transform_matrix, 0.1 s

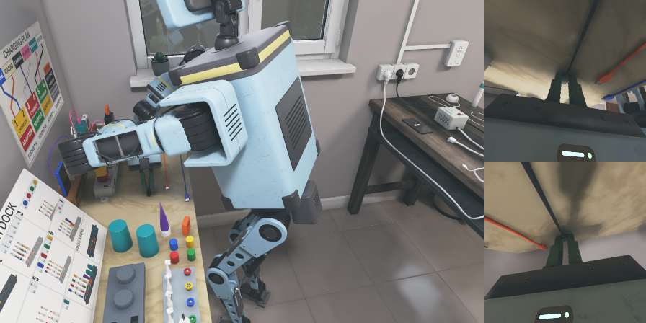R 601 -249 816, 40 -58 -71, 82 57 0, 11. L 332 141 815, -29 41 -87, -81 -58 0, 15. Base. Camera -304 855 1580, 30 -76 -58, -93 -38 2
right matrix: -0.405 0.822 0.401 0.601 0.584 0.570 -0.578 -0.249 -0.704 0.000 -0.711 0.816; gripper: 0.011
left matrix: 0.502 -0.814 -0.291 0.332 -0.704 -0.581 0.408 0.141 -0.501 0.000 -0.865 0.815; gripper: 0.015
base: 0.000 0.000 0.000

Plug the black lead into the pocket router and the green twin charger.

right matrix: -0.408 0.822 0.398 0.599 0.585 0.570 -0.577 -0.248 -0.701 -0.002 -0.713 0.822; gripper: 0.000
left matrix: 0.501 -0.814 -0.293 0.332 -0.704 -0.581 0.408 0.141 -0.502 0.002 -0.865 0.821; gripper: 0.000
